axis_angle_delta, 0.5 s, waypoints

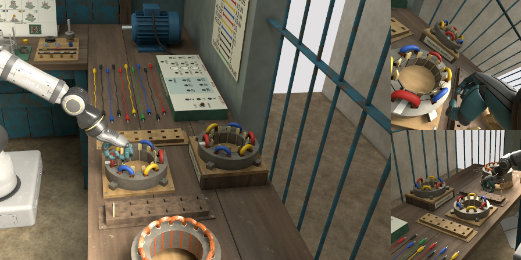R 420 -70 907, 0 1 -100, 94 -34 0, 6, tips 14 26 91, 15 53 92, 5 37 62. Base. Camera 373 -1055 1637, 22 82 -53, 97 -21 7

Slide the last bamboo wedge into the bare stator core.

position: -1.5 -11.2 -0.4; rotation: -0.04 -0.03 1.00 14.7; gripper: 0.5; thumb: 0.0 0.0 0.0; index: 0.0 0.0 0.0; middle: 0.0 0.0 0.0
base: 0.0 0.0 0.0
